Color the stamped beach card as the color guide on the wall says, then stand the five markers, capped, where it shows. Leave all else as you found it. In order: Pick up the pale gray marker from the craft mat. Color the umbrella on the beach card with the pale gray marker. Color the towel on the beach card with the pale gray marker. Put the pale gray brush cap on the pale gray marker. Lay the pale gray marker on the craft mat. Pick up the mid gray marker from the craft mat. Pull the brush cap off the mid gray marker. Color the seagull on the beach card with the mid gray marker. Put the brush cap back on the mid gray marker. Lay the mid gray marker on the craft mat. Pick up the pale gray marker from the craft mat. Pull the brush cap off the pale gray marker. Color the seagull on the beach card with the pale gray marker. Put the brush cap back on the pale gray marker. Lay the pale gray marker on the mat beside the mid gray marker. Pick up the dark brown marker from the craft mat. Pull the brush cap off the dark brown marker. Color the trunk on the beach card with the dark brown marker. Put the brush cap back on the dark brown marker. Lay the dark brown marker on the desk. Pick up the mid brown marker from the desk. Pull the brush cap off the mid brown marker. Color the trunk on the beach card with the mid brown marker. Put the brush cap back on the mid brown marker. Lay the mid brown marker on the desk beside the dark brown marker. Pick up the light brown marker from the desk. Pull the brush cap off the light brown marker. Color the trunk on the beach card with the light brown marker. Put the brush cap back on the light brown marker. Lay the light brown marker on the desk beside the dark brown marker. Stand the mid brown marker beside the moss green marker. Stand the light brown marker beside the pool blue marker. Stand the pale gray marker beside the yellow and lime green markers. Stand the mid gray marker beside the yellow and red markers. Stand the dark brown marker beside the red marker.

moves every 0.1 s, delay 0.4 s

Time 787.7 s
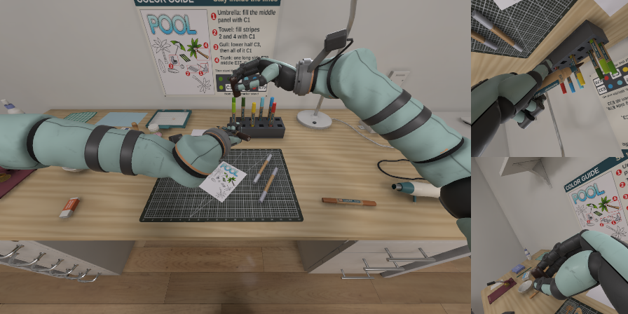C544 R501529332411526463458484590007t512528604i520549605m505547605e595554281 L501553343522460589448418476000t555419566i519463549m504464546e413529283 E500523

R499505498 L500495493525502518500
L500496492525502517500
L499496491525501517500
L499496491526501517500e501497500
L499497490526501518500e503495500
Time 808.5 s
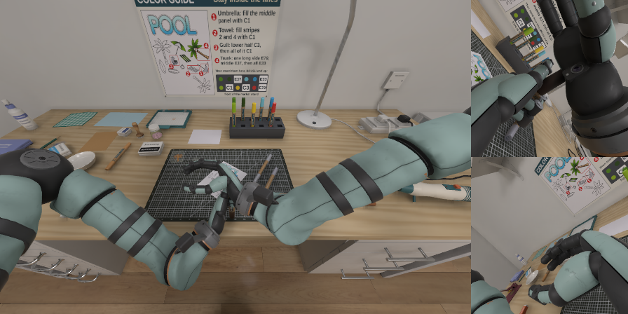C544 R476564300401497487487499599031t513517604i520561605m506561605e579524285 L510581299595470514512492401000t555420566i519461547m505462545e419549288 E500523

hold
R501504500500500504500
R501506500
R501506501500500505500
R501507501499500507500
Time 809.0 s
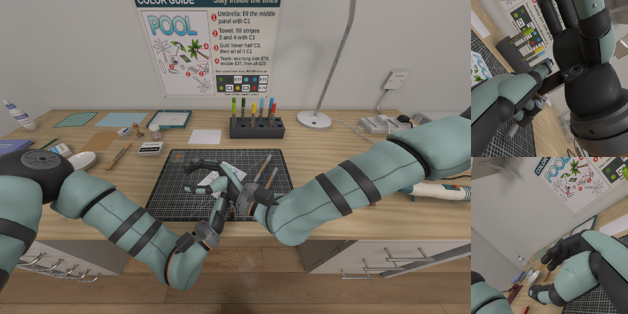C544 R476564300401496487487500599031t513517604i520561605m506561605e579525285 L510581300594470514512492401000t555420566i519461547m505462545e419550289 E500523

R501507501499499509500
R501508502499499510500
hold
hold
hold
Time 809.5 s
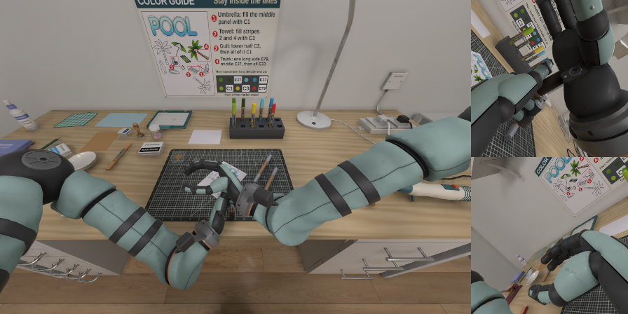C544 R476565301401497487488499599031t513517604i520561605m506561605e579525286 L510581300594470514512492401000t555420566i519461547m505462545e419550289 E500523

R501508502499500511500
R501509502499500512500e499529507
hold
hold
R501508502499500509500 L500500501500499500500
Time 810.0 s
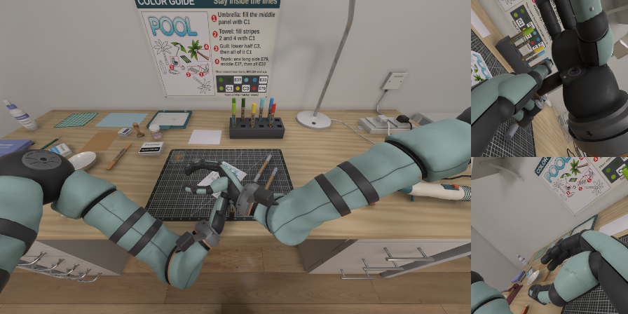C544 R476565301401496487487499599031t513517604i520561605m506561605e579526286 L510581300594470513511492401000t554419566i519461547m505462545e419550289 E500523

R501506502500500507500
R500503501500499505500
R500500500499499504500
R500495499500500504500
R499489498500500503500
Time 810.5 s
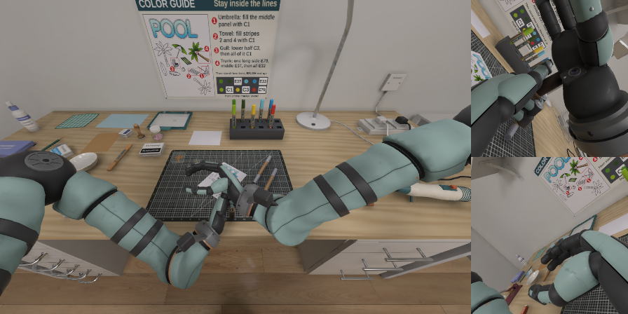C543 R476566301401497488488500599031t513517604i520561605m506561605e579526287 L510582301594470514512492401000t554419566i519461547m505462545e420551290 E500523

R499485498500500501500
R500486498
R500492499500500500500
hold
R500499499
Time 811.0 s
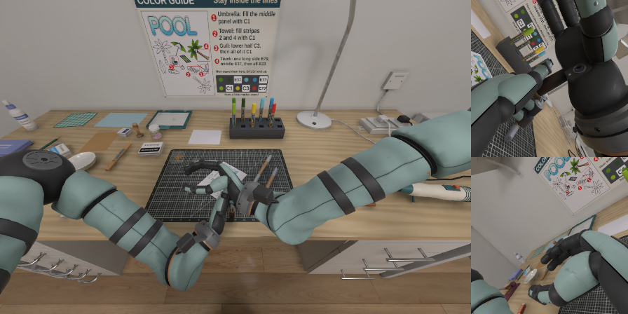C544 R476564300401500487487500599031t513517604i520561605m506561605e579522284 L510581300594470514512492401000t554419566i519461547m505462545e419550288 E500523

hold
hold
hold
hold
R500501500
hold
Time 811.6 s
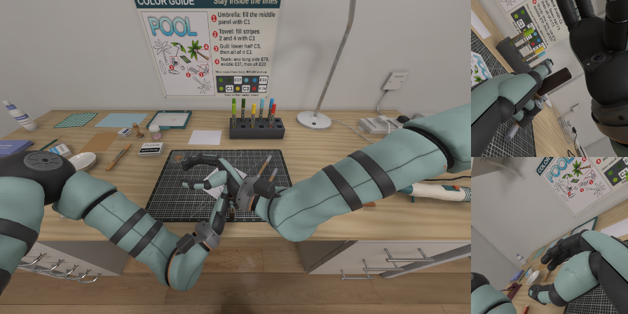C544 R476560300401500487487500599031t513517604i520561605m506561605e579519283 L510581300594470514512492401000t554419566i519461547m505462545e419550288 E500523

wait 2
R500494499
R501489500
R506486507498499500500
R512487516496497500500 L500499499
R522494528494495501500e529506491 L500495499
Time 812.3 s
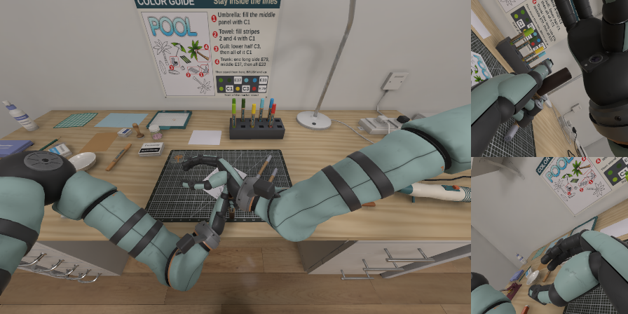C544 R476561300401500487487500599031t513517604i520561605m506561605e579519283 L510581300594470514512492401000t554419566i519461547m505462545e419550288 E500523

R531502536493494501500 L500488500
R536508538496495500500 L499476504501501499500m500496498e496478499
R538510536501497500500 L497466508504503498500i500497499m500497498
R534510528504499500500 L493460520508507496500i500498499m500498498
R526509519506499500500 L489457533510510494500m500497499
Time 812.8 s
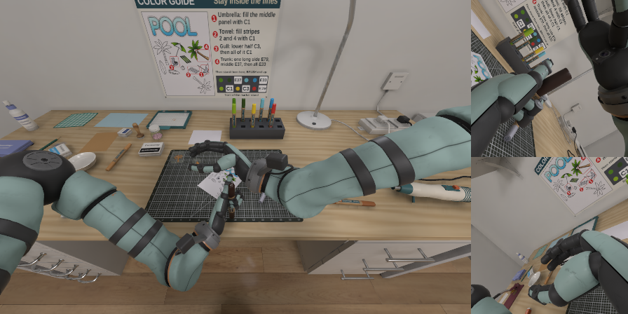C544 R481555307402498483482506598031t513517604i520561605m506561605e588517279 L510580299594470514512492401000t554419566i519461547m505462545e419549288 E500523

R516506512506499500500 L486455538508510495500e488463487
R509504506504500500500 L486457537505508498500i500497499e492465487
R505501502502500500500 L490465527497503503500i500498499m500498499
L494476515490498506500
L497486505490497505500
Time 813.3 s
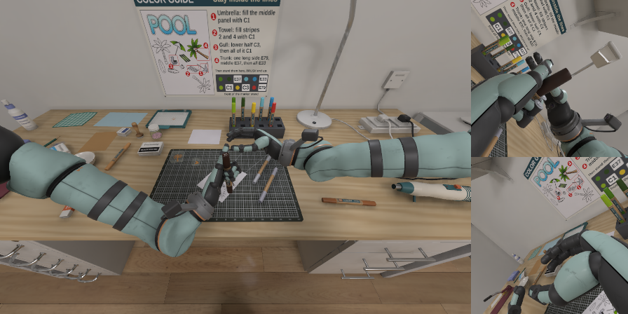C544 R499560324403499477477505597031t513517604i520561605m506561605e601530274 L508564306594465504504500400000t554419566i519462547m505462545e413532285 E500523

L499494500494497503500
L500498499497498502500i501497499m500497499
R499499499
hold
Li500497499
